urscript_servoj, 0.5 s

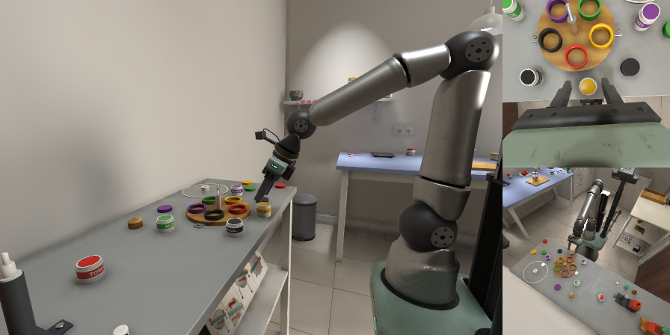R joints -20 -11 -15 129 -8 34 9, 446 22 67, 47 1 -89, 3 -100 0, 58. Torso joints 293. Base. Camera 228 657 288, 36 -91 -21, -93 -37 -1
servoj([-0.3513, -0.1862, -0.2565, 2.2522, -0.1319, 0.5893, 0.1537])
rq_move(121)
set_torso([0.293])
set_base([0.000, 0.000, 0.0000])

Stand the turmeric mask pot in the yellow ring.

servoj([-0.3458, -0.1426, -0.2662, 2.3227, -0.1244, 0.4757, 0.1444])
